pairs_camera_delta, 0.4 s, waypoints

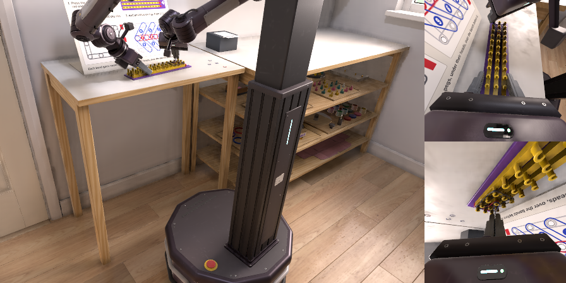R -149 -357 1319, -1 30 95, -100 -9 2, 1. L -260 -274 1211, 47 34 81, 71 40 -58, 50. Base. Camera 1216, 7 -86 -51

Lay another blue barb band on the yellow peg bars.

R: position x=-8 y=+2 z=+0 rotation rx=+0.2 ry=+0.0 rz=-0.2 grip=+3 | L: position x=+1 y=+13 z=+3 rotation rx=-1.3 ry=-0.6 rz=+0.8 | base forward=+0 left=+0 turn_left=+0.0
